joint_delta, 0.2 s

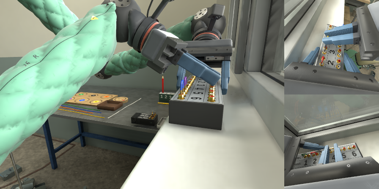R joints 17 -4 -55 111 -38 -91 -129, 647 190 314, 84 -10 -53, -11 -99 1, 16. L joints 14 40 -16 112 91 -86 117, 632 230 286, -8 -77 -64, -99 11 0, 75. Torso joints 921. Camera 614 -126 367, -28 92 -27, 96 28 -4

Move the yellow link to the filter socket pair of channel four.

R502498500502501498497484 L498499498499498500497490
